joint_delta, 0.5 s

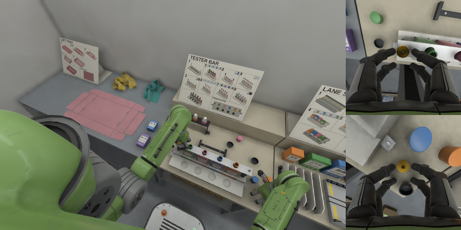R joints 22 -18 32 80 142 116 165, 387 -321 19, 0 1 -100, 70 -71 -1, 33, tips 18 -25 147, 18 25 147, -18 24 147, -18 -24 147. L joints -9 -38 84 55 43 -124 148, 427 141 143, 1 0 -100, 9 -100 0, 32, tips 19 24 147, 18 -24 146, -18 -24 146, -18 24 146. Torso joints 813. Base. Camera 100 29 852, 55 24 -80, 40 -92 0

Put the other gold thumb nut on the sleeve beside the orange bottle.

R501503493497507488505494t500504500i500496500m500496500r500505500 L500500500500500500500501m500500500r500500500 B500500500
